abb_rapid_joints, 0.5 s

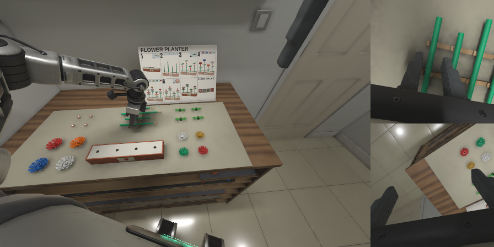R joints 148 35 -106 104 -41 98 -114, 318 -123 409, 0 0 -100, 0 100 0, 110. L joints 100 49 -124 91 -95 82 -28, 444 363 52, -13 35 -93, 94 34 0, 28. Torso joints 436. Base. Camera 117 21 468, 65 17 -74, 26 -97 0
T_ROB_R: MoveAbsJ [147.8,34.8,-106.0,104.1,-40.7,97.9,-114.1], vmax, fine, tool0;
T_ROB_R: g_MoveTo 110.0;
T_ROB_L: MoveAbsJ [99.6,48.8,-124.2,91.1,-94.8,82.4,-28.2], vmax, fine, tool0;
T_ROB_L: g_MoveTo 28.0;
Set_torso [436.3];
Set_base [0.0,0.0,0.0];

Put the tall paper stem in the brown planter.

T_ROB_L: MoveAbsJ [98.5,48.5,-124.4,90.6,-95.4,81.3,-28.0], vmax, fine, tool0;
Set_base [-0.1,0.0,0.0];
